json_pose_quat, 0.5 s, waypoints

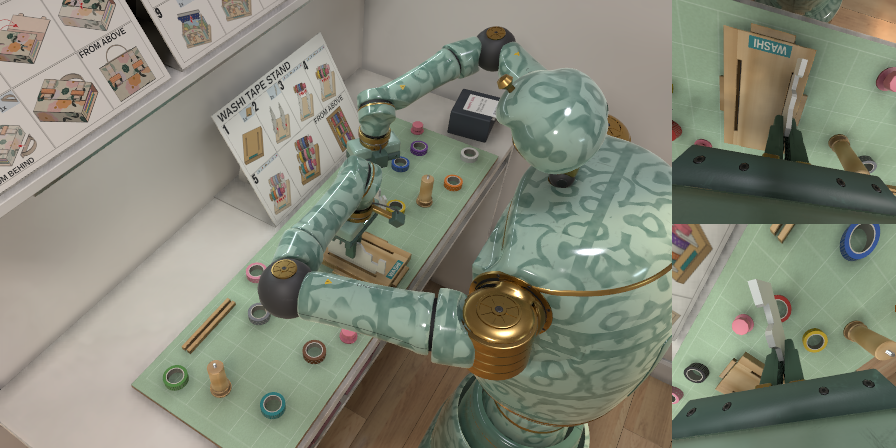R 509 -164 95, 0 0 -100, -60 -80 0, 5. L 444 28 79, 4 -1 -100, 1 100 -1, 4. Base. Camera 36 753 1048, 36 -58 -73, -85 -53 0
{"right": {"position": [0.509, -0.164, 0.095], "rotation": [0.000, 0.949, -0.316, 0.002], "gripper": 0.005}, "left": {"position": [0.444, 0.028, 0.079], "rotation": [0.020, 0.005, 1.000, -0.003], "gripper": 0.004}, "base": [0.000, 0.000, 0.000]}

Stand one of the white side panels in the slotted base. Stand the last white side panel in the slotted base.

{"right": {"gripper": 0.000}, "left": {"position": [0.445, 0.027, 0.060], "gripper": 0.000}}
